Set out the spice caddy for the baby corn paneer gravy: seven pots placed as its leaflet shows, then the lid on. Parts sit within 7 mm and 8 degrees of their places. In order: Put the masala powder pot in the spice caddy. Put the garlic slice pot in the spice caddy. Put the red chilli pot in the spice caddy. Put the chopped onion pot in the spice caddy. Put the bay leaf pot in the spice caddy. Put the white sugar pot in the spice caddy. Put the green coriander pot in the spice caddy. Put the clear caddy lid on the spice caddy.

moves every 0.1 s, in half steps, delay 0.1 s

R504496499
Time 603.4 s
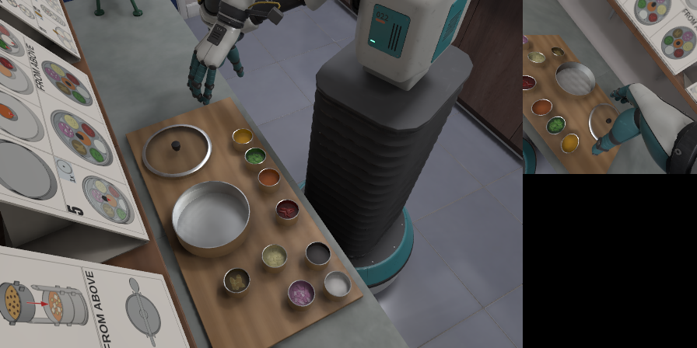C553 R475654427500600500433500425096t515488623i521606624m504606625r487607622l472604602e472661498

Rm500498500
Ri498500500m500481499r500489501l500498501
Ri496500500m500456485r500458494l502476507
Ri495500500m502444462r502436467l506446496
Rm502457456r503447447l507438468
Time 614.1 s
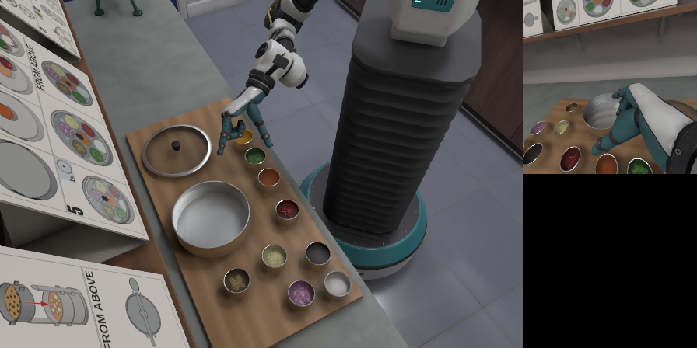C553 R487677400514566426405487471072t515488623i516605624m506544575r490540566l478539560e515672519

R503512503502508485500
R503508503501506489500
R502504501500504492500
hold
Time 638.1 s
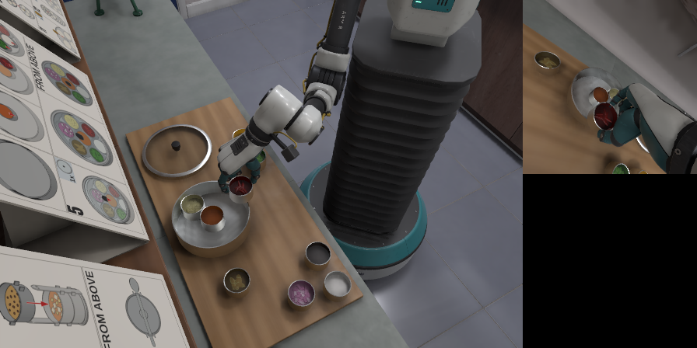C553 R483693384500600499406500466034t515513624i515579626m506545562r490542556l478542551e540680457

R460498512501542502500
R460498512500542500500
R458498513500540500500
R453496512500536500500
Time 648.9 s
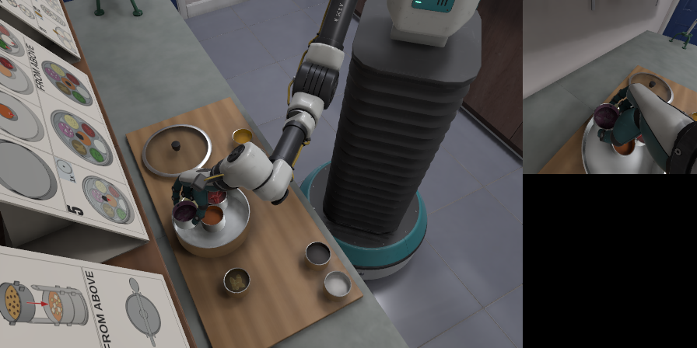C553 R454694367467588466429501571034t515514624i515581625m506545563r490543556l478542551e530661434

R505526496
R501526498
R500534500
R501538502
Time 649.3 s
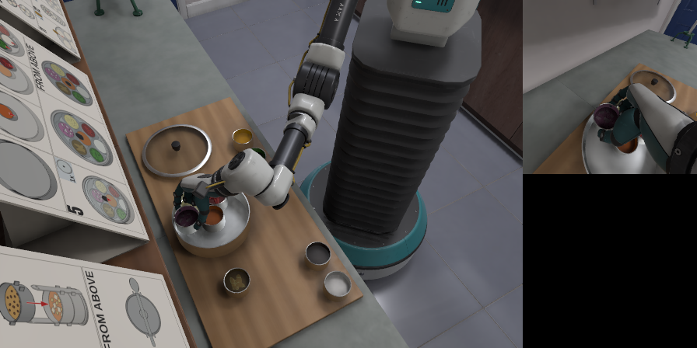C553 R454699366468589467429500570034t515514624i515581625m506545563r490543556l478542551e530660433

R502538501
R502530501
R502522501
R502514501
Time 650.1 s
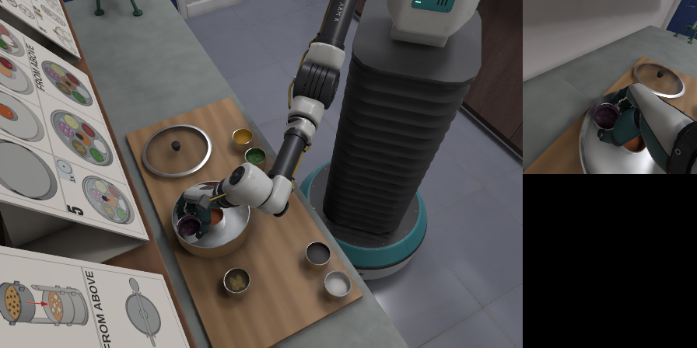C553 R454709366467589467429500570034t515514624i515581625m506545563r490543556l478542551e530660433

Rt499500500i500500501
Rt500498500i500502500
Rt500497500i500503500
Rt500497500
hold
R502484501m500499504r500498504l500499503
R503464503m500498507
R508442498501496502500m500499508r500498507l501498506
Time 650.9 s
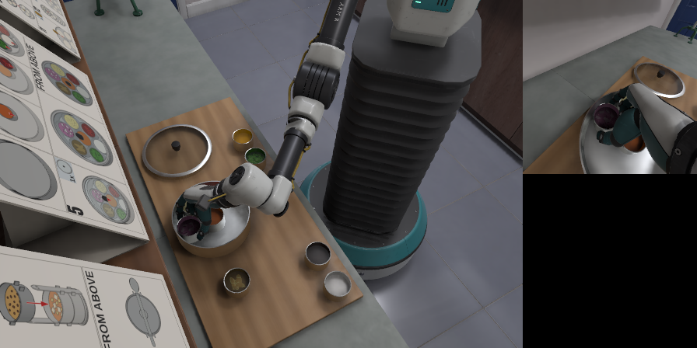C553 R454709366468589467429500570040t515510624i515584626m506545563r490543556l478542551e530660433

R514426490501490502500m500500507r500500504l500499503
R528432475500480500500m500500505r500500503l501498504
R540454459500468500500r500500502l501499503
R548480450500460500500r500500502
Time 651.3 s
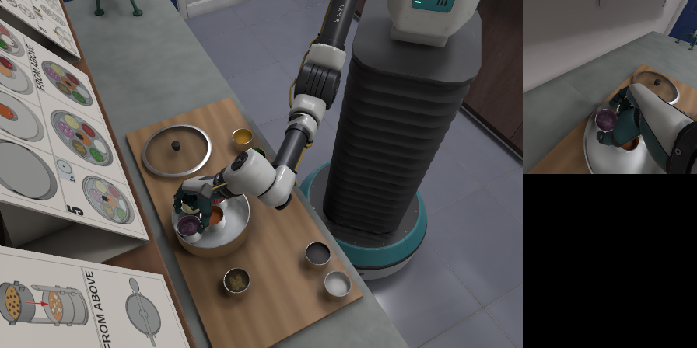C553 R456697364469588465424500565040t515510624i515584626m506544573r490541562l478540556e531661433

R549492448499458502500r500500502
R549496448498458501500r500500502l500500501
R547498448498458501500
R547498448500458500500r500499501
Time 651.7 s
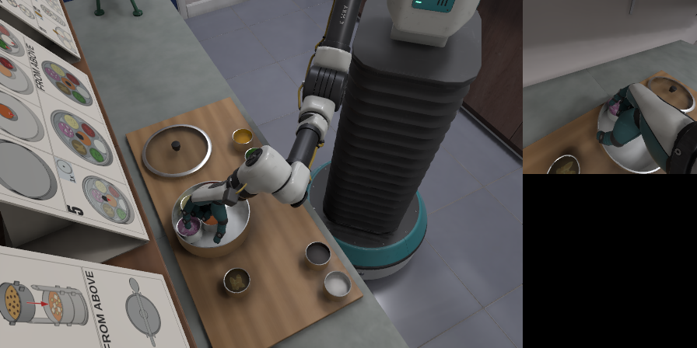C553 R465695354479588458410500543039t515510624i515584626m506543574r490541565l479539559e536664434

R546500451500458500500
R547504448498460501500
R549508446498460501500
R547512446498462501500
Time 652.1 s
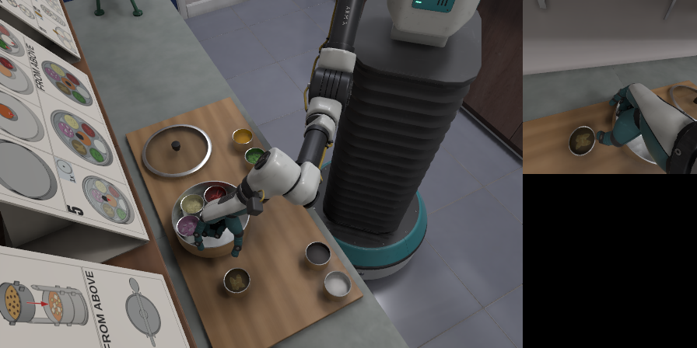C553 R474696343492588454401500517039t515510624i515584626m506543574r490540566l479539559e539664433

R543512454500470500500
R534510467500480500500
R520504484
hold
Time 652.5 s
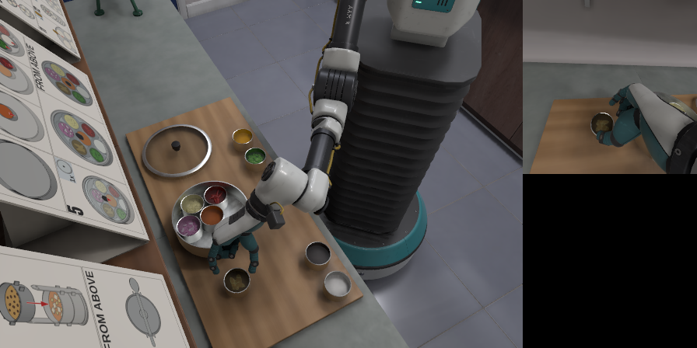C553 R483699334502588453400500496039t515510624i515584626m506543574r490540566l479539559e542662430

hold
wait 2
R501510502t500497500i500503500
R501524502
R501538502500498500500
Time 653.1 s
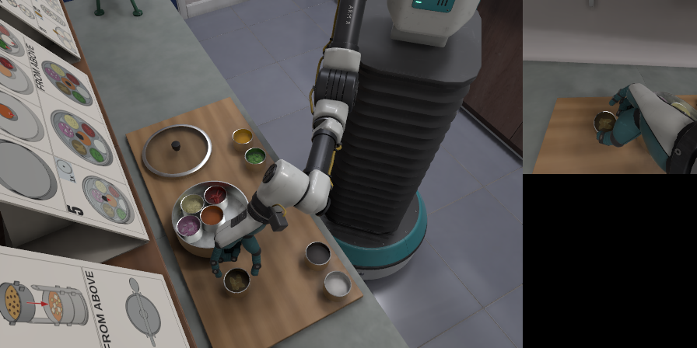C553 R483700333502588453400500495040t515509624i515585626m506543574r490540566l479539559e542662430

R500540500
R501536502t500499500
R502526501
R502512501
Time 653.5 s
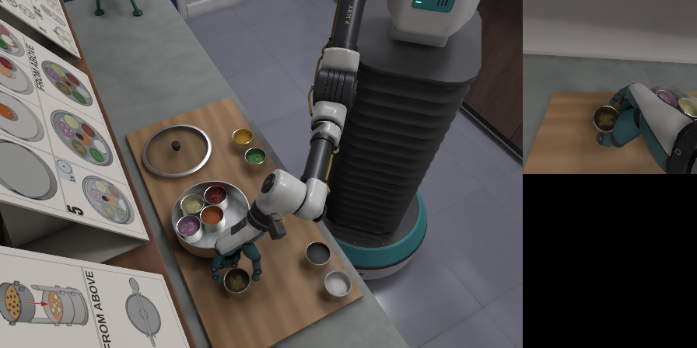C553 R483708333503588453400500494044t515507624i515587626m506543574r490540566l479539559e541662430

hold
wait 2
Rt500506500i500495500
Rt500501500i500499500
Rt500506500i500494500m500500499r500500499l500500499
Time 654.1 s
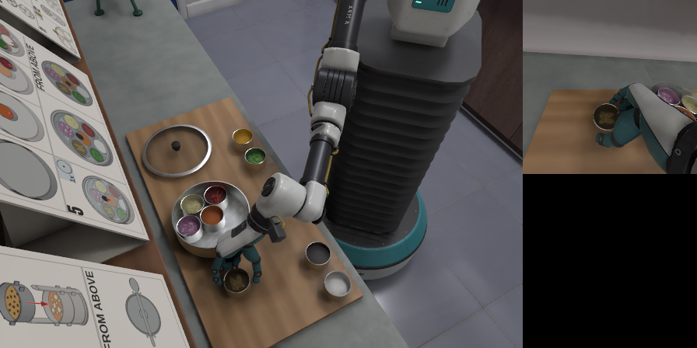C553 R483710333503588453400500494043t515507624i515586626m506543574r490540566l479539559e541662430

Rm500500501r500500501l500500501
Rr500500501
Rt500503500i500495500m500500501r500500501l500500501
Rr500500499
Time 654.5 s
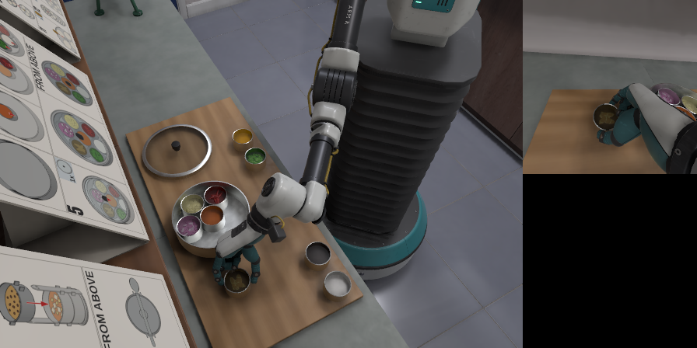C553 R483710333503588453400500494036t515512624i515581626m506543574r490540567l478539560e541662430

Rt501508499i501491499m500500497r500500497l501501498
Rt501514498i502486498l501500497
Rm500500497r500500497l501501497
R502494501t501516498i501485498m500500497r500500497l501500497
R502478501m500500497r500500497
R502458501m500500497r500500497l500500498
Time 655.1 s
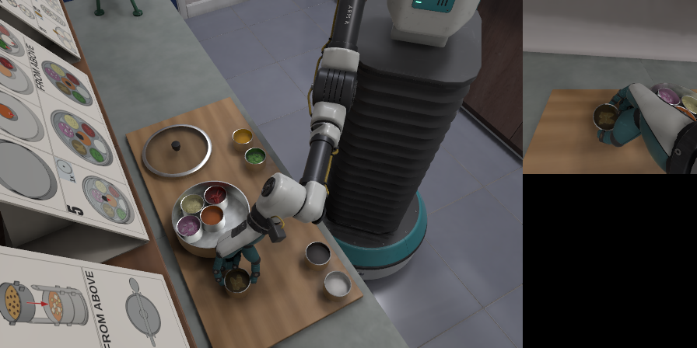C553 R483710333503588453400500494034t515513624i516579625m506543571r490540563l479540557e541662430

R502432501500498500500m500500497r500500497l500500498
R498420507500496500500
R483424528500490500500m500500497r500501497l500501498
R464440555500486500500
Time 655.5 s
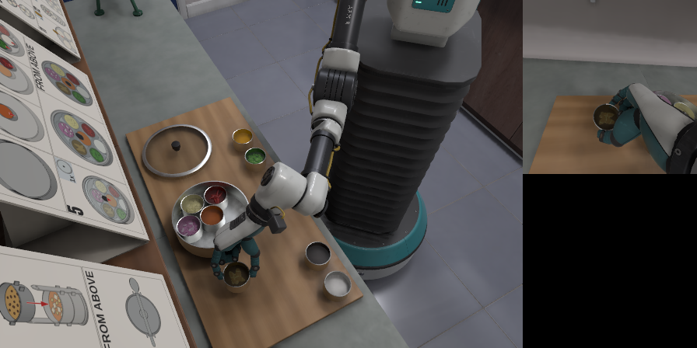C553 R483700333503588453400500493034t515513624i515579625m506543567r490540559l479539554e541662431

R451470575500482500500m500500497l500501498
R447488581500482500500
R449502580501482502500m500501498r499501499l500501499
R456500569501486502500
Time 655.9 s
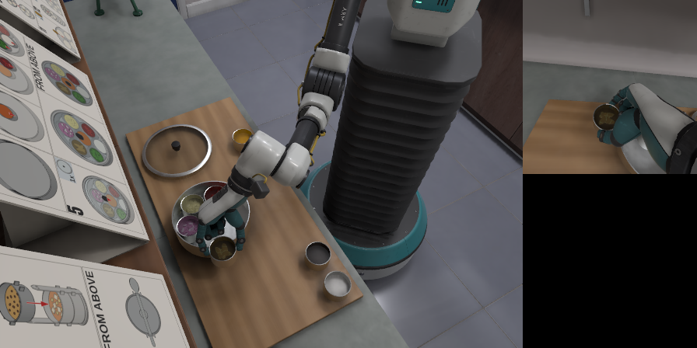C553 R474693346508588453402500483034t515513624i515579625m506543564r491541557l479541552e534669441

R465502558500490500500
R472498546500492500500m500501499r500502499l500501499
R483498528
R493496512
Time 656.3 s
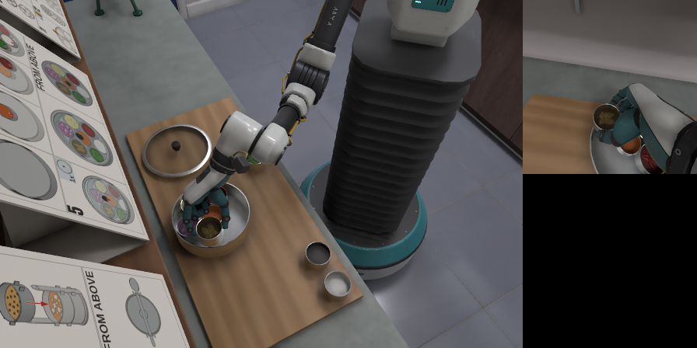C553 R467694357512588454403500475034t515513624i515579625m506545563r490542556l478542551e526674452

hold
hold
R500508500
R496520501501500498500
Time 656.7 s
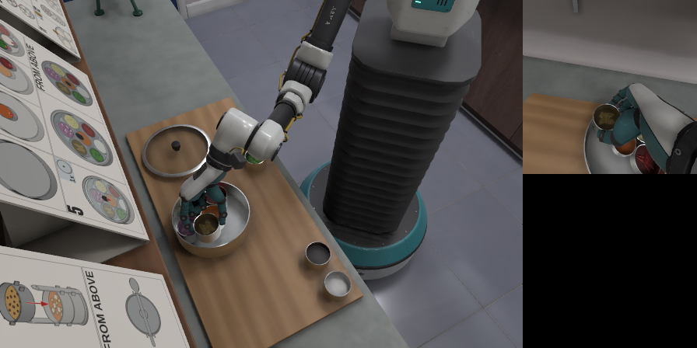C553 R466694359512588454403499474035t515513624i515579625m506545562r490543556l478542551e525674454

R496528501
R499528498
R501532498
R504540499
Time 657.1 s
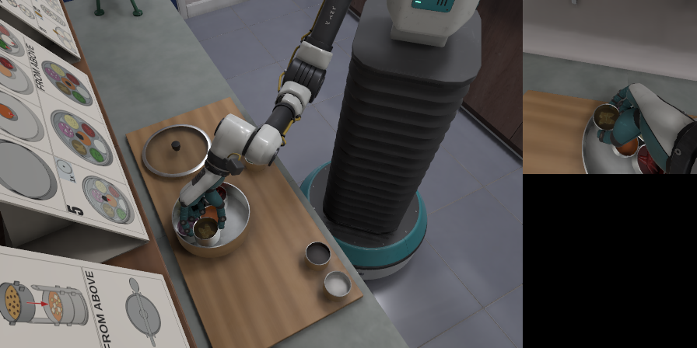C553 R465699359513588455404501474035t515513624i515579625m506545562r490543556l478542551e525674454

R502538501
R502534501498502501500
R502522501
R504514501
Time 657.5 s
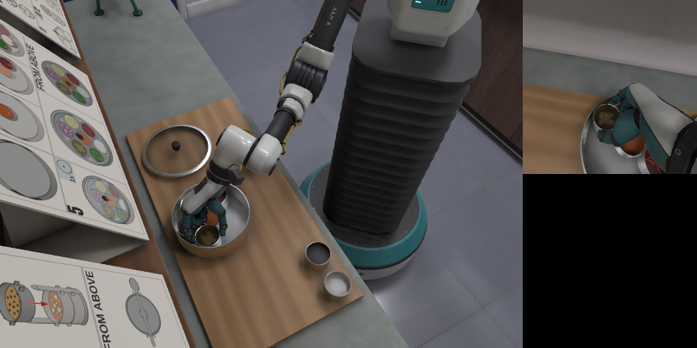C553 R465707358513588455403501474035t515513624i515579625m506545562r490543556l478542551e526675454

R502504501
R502500501
hold
hold
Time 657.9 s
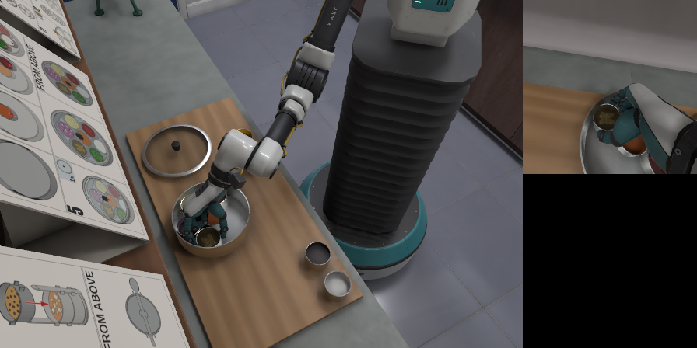C553 R465709358512588454403500475035t515513624i515579625m506545562r490543556l478542551e527675454

Rt500508499i500492499
Rt499500500i499500500
Rt500498500i500502500
Rt500497500i500504500
Rt500497500
Rt500498500
Rm500499504r500499502l500499501
Rt500501500m500499506r500498506l501497503
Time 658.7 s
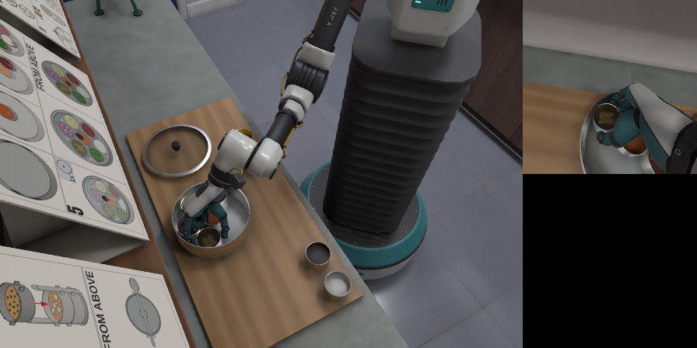C553 R465709358512588454403501475041t515509624i515583625m506545562r490543556l478542551e527675454

R502484501t500501500r500499504l501498506
R502462501m500500506r500497505l500499504
R511438497500494500500m500500506r500498504l500500502
R528422489500486500500l500500502
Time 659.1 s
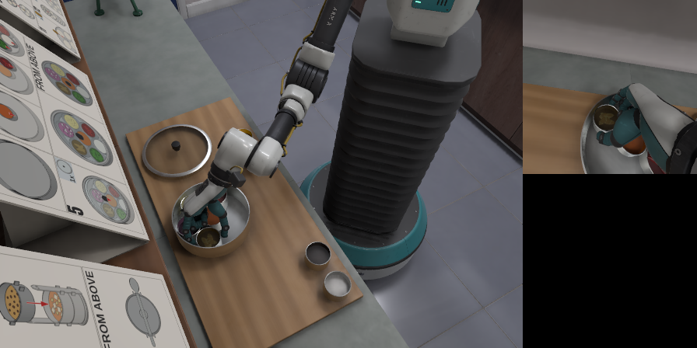C553 R465707358512588454403500475040t515509624i515584625m506544569r490541561l478540556e527675454

R553430480501476502500m500500503r500500502
R581458472501468502500r500500502
R596484465502460499500l500500502
R599494462500456500500r500501501
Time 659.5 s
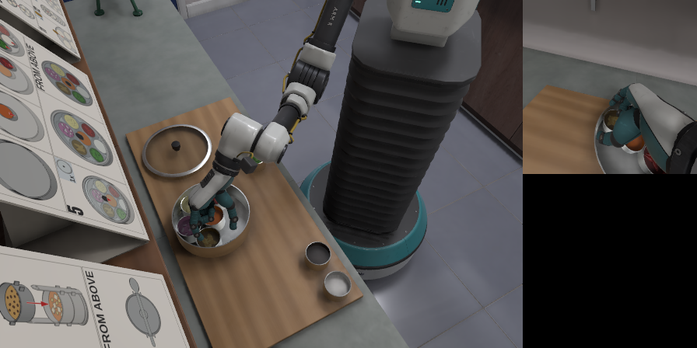C553 R474695355518588457408500462040t515509624i515584625m506544574r490539564l478540557e528675452

R594496464500456500500r500501501
R592496466500456500500
R592496466499458498500l501499501
R590496465499458498500
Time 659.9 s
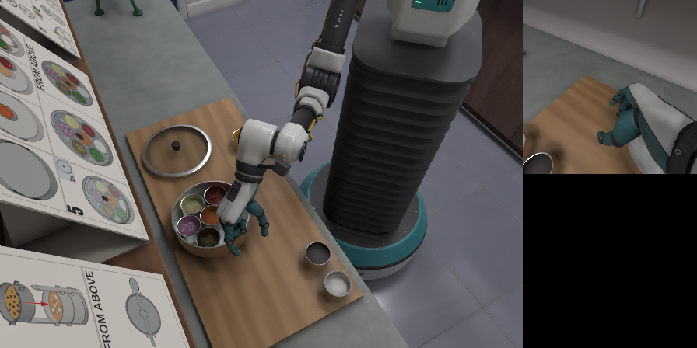C553 R492695348529589464423500437040t515509624i515584625m506544574r490540566l478540559e535675449

R590498465500456500500
R590496465500456500500
R592498466500458500500
R594500466500458500500
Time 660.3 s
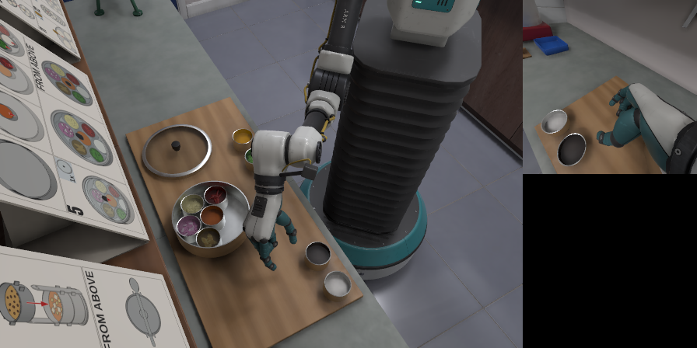C553 R510695341539589474444500417040t515509624i515584625m506544574r490540566l479539560e541673443

R596504465500460500500
R592508464500462500500
R583514469500468500500
R568514476498476501500
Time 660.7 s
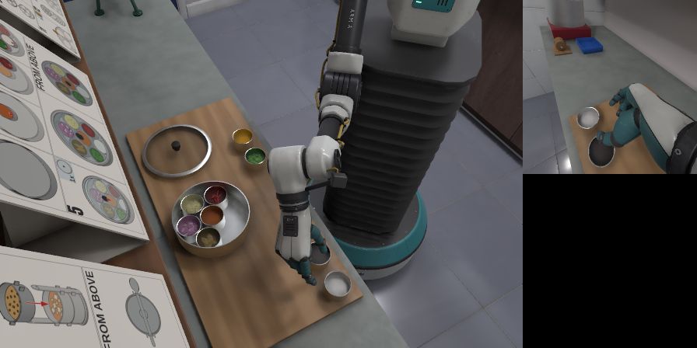C553 R528697334544589486468501405040t515509624i515584625m506544574r490540566l479539560e547669436

R549512483499484498500
R525504493
R510500499500498500500
hold
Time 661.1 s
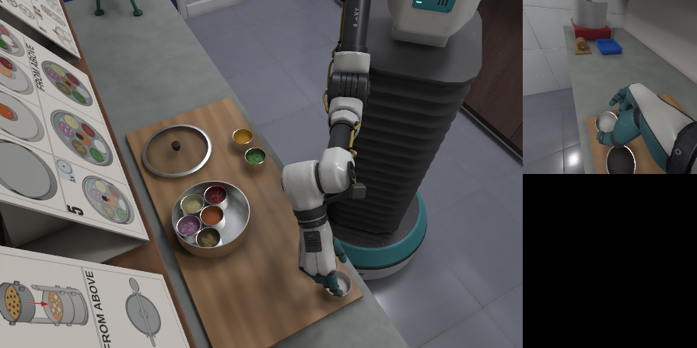C553 R538699331546588491480501402040t515509624i515584625m506544574r490540566l479539560e550665432

hold
R500510500t500497500i501504500
R498524499
R498536499498502501500i500503500
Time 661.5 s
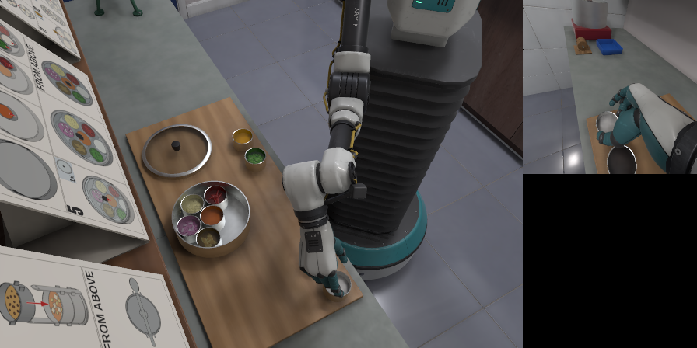C553 R538700331546588491480500402040t515509624i515584625m506544574r490540566l479539560e550666432

R500538500
R502534501
R502526501
R502512501
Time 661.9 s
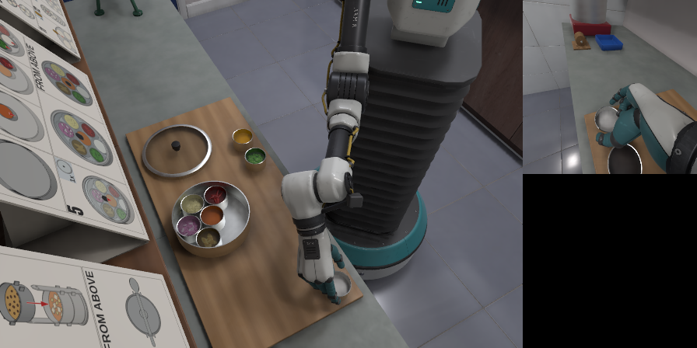C553 R537708330546588490479500402044t515507624i515587625m506544574r490540566l479539560e549666433

hold
hold
Rt500507500i500493500
Rt500503500i500497500
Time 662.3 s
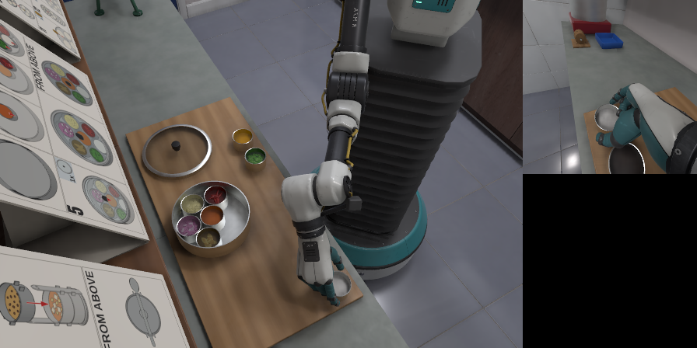C553 R537710330546588490479500402044t515507624i515587625m506544574r490540566l479539560e549666433

Rt500507500i500493500m500500499r500500499l500500499
Ri500495500m500500501r499500500l500501500
Rr499500500l500501500
Rt500502500i500497500m500500501
Rt500507500i501492500m500500498r500500498l500500498
Rt501513499i502487499m500500497r501500497
R502494501t501514499i502486499m500500497l501500497
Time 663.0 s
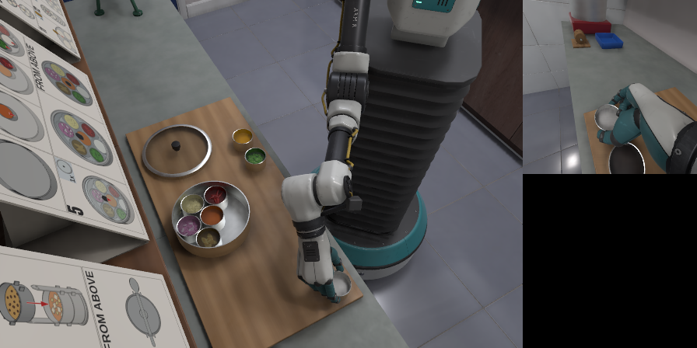C553 R537710330546588490479500402035t515512624i515581625m506544573r490540565l478540559e549666433

R502476501t501516498i501485498m500500497r500500497
R501452502m500500497r500500497l501501498
R497420505500496500500m500500497l500500498
R489406512500490500500i501485498m500500497r500500497l500500498
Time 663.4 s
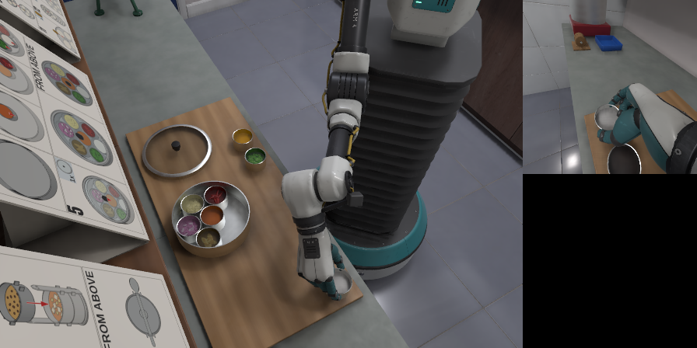C553 R537704330546588490479500402034t515513624i515580626m506544570r490540562l479540556e550666433

R462422532500486500500
R432454558502482499500m500500497r500501497l500501498
R410482577502480499500
R405494581500478500500m500500497r500501498l500501498
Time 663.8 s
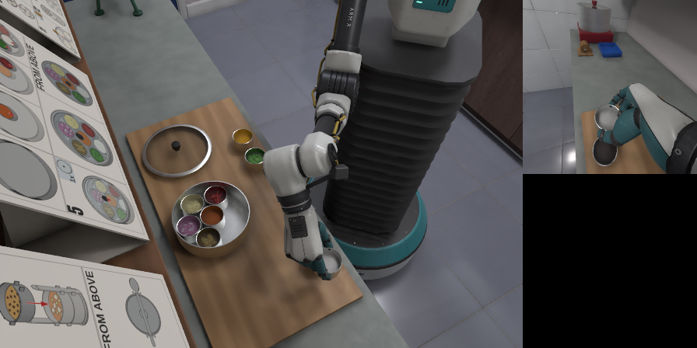C553 R528692338546588495489500401034t515513624i515580625m506544566r490541559l479540553e543666434

R405500581500476500500
R407500580500476500500m500501498r500501498l500501498
R407500580502476499500
R407500580502476499500
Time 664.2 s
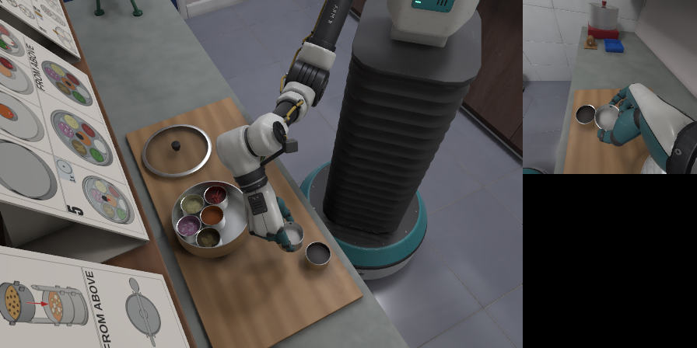C553 R510693354546589502504500400034t515513624i515580625m506545564r490542557l478542551e526668444

R406498578500478500500m500500499r499502499
R408498577500478500500
R417498571500482500500
R425498564502484499500
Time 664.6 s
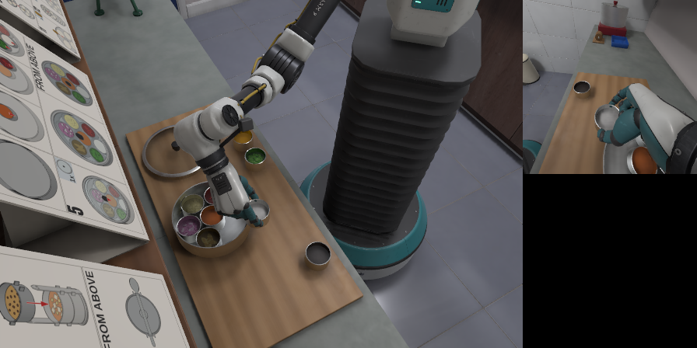C553 R492693369546589509519500402034t515513624i515580625m506545563r490543556l478542551e510663452

R441498553500488500500
R452498543500492500500
R474496526500496500500
hold
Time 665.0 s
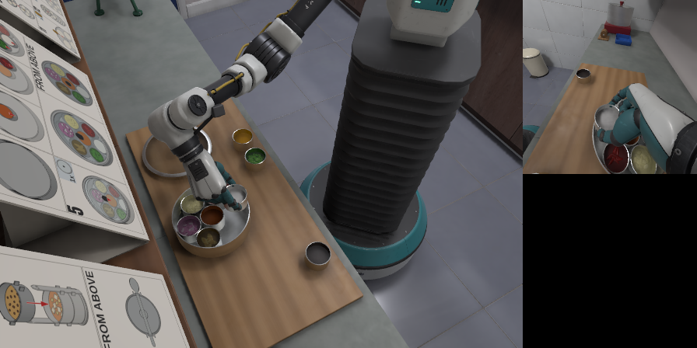C553 R480694379545588512526500403034t515513624i515580625m506545563r490543556l478542551e501658457

hold
R502496501
hold
R501502502
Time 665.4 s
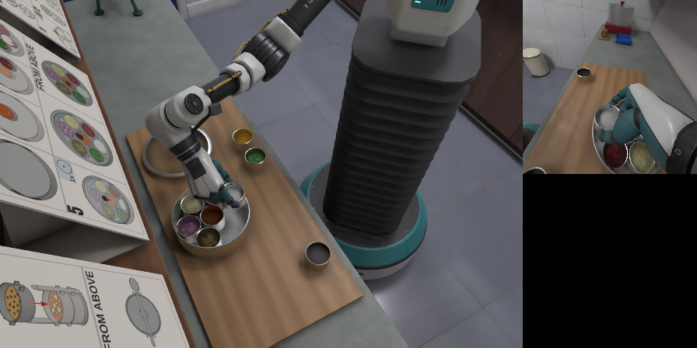C553 R479693379545588513526500403034t515513624i515580625m506545563r490543556l478542551e500657457

R502512501
R504524501
R507528502
R507532502
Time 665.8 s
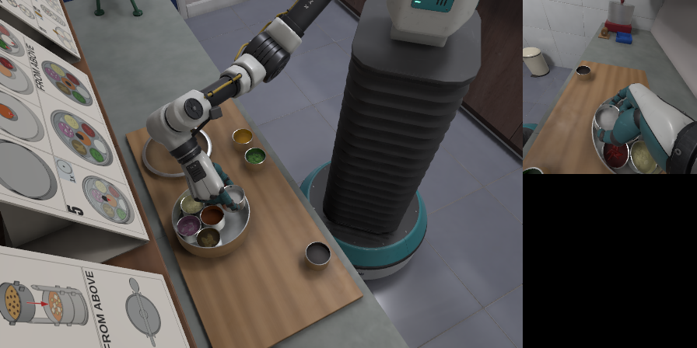C553 R479697379545588513526500403034t515513624i515580625m506545563r490543556l478542551e501658457

R505538503
R502540501
R502536501
R502526501
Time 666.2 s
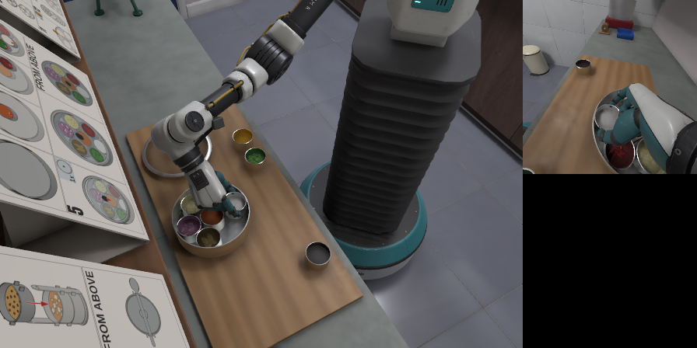C553 R480705379545588513526500403034t515513624i515580625m506545563r490543556l478542551e502659455

R503518503
R503510503
hold
hold
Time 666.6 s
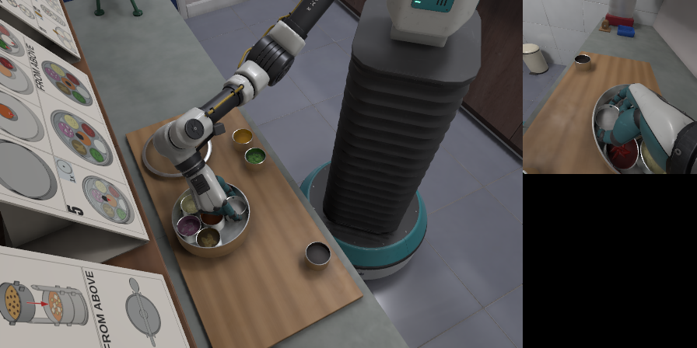C553 R480709379545588513526500403034t515513624i515580625m506545563r490543556l478542551e503659454

Rt500511499i501489499
Rt500504500i500496500
Rt500499500i500501500
Rt500497500i500503500
Rt500497500i500503500
hold
R502492501t500499500m500499502r500499502l500499501
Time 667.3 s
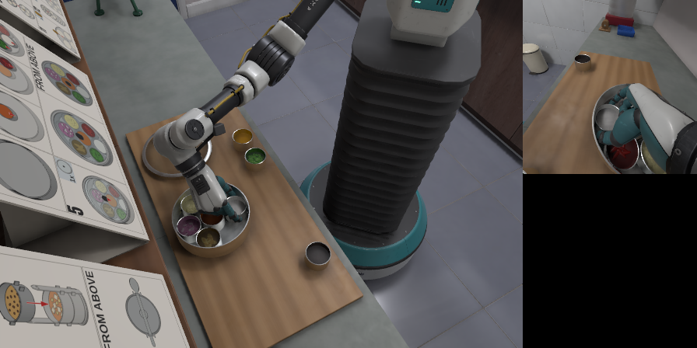C553 R480709379545588513526500403039t515510625i515583626m506545563r490543556l478542551e503659454

R502476501m500499506r500498504l500498504
R503456503r501496505l501497504
R505436509499506504500m500500506r500498506l501499505
R508430519498514507500m500500506
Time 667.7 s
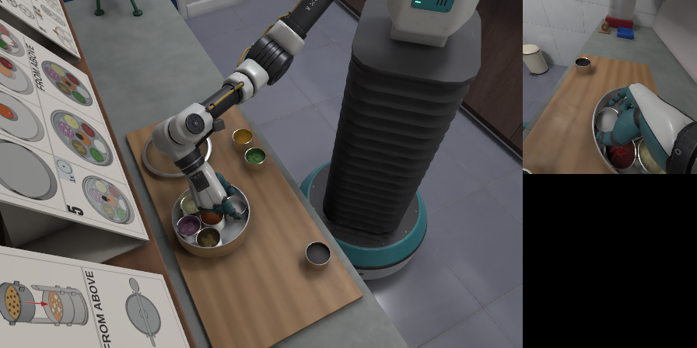C553 R480704379545588512526500403040t515509624i515583626m506544568r490540560l478539554e503659455

R513444536497524511500m500500505l500500503
R519466549498530515500r500500502
R523484556499534517500m500500502r500500502l500500502
R522492554499536517500r500500502
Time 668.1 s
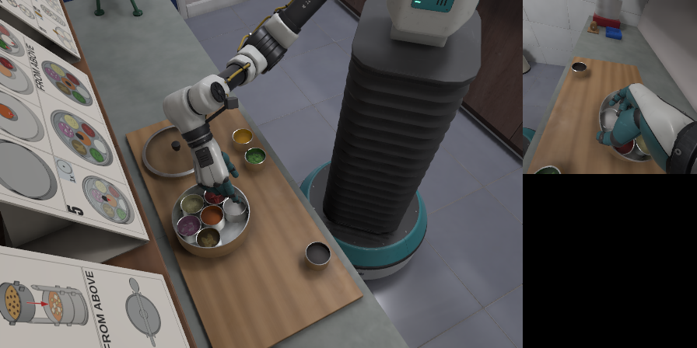C553 R482695386538592504510501400040t515509624i515583626m506544573r490540564l478539558e499664473

R522496552499536517500r500500502l501500501
R521496548501536516500
R523498548501536516500
R522498546503536516500
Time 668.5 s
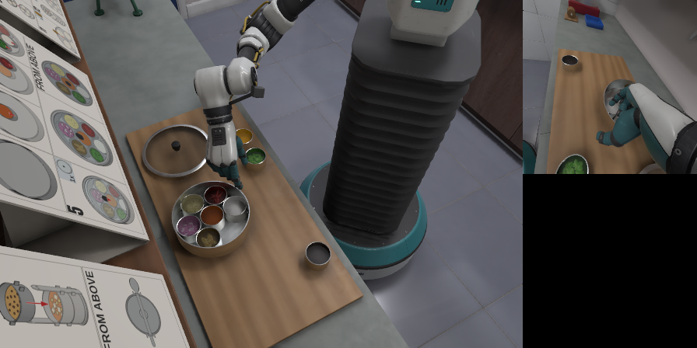C553 R485695395527596496485500401040t515509624i515583626m506544574r490540566l479539559e498665494

R522500546505536517500
R520500546505536517500
R522504546507536517500
R520504546507536517500
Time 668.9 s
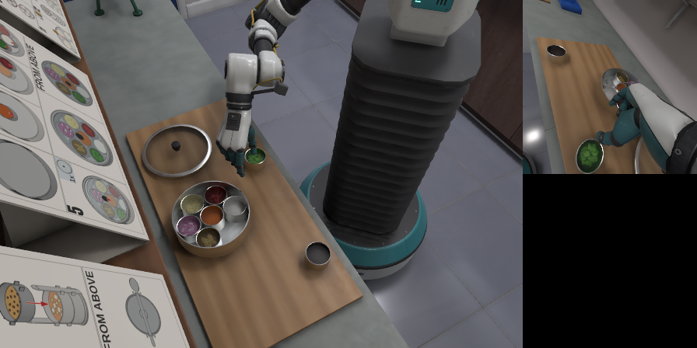C553 R488695404515599493462499408040t515509624i515583626m506544574r490540566l479539559e501666507

R520508546509536516500
R519510549511536516500
R521514550510532514500
R520514546509526510500
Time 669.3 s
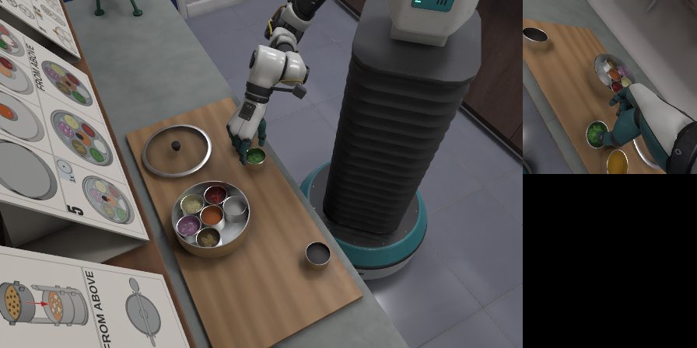C553 R491697414503600496441499419040t515509624i515583626m506544574r490540566l479539559e514675510

R514512531508516506500
hold
hold
hold
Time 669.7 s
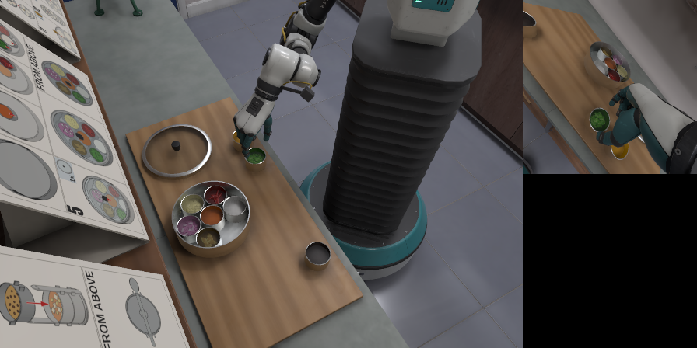C553 R493699419499600500433500426040t515509624i515583626m506544574r490540566l479539559e525681511

hold
hold
hold
R503498497
hold
